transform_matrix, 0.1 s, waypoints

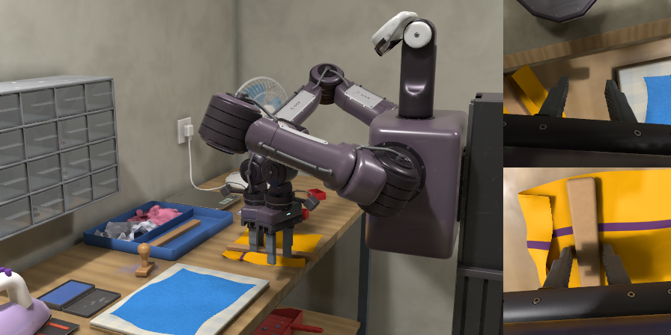R 446 -67 838, 0 0 -100, 6 -100 0, 37. L 333 68 882, 0 0 -100, 35 94 0, 45. Base. Camera -99 1254 1405, 38 -89 -24, -92 -39 -1
right matrix: 0.998 0.058 -0.002 0.446 0.058 -0.998 0.002 -0.067 -0.002 -0.002 -1.000 0.838; gripper: 0.037
left matrix: -0.938 0.346 0.001 0.333 0.346 0.938 -0.004 0.068 -0.003 -0.003 -1.000 0.882; gripper: 0.045
base: 0.000 0.000 0.000

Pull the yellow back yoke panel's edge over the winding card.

right matrix: 0.998 0.055 -0.004 0.446 0.055 -0.998 0.001 -0.067 -0.004 -0.001 -1.000 0.853
left matrix: -0.938 0.346 0.001 0.334 0.346 0.938 -0.004 0.068 -0.003 -0.003 -1.000 0.882
